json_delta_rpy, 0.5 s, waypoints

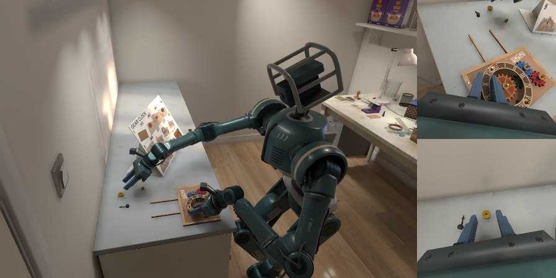R 729 -135 60, 75 10 -66, 14 -99 1, 42. L 457 67 43, 59 -46 -66, -61 -79 -1, 18. Base. Camera 595 893 836, -19 -85 -49, -98 21 2

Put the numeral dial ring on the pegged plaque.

{"right": {"position": {"x": 27.5, "y": 7.5, "z": -40.8}}, "left": {"position": {"x": 0.0, "y": 0.1, "z": -0.2}, "grip": 0.00}, "base": {"forward": 0.0, "left": -0.2, "turn_left": 0.0}}
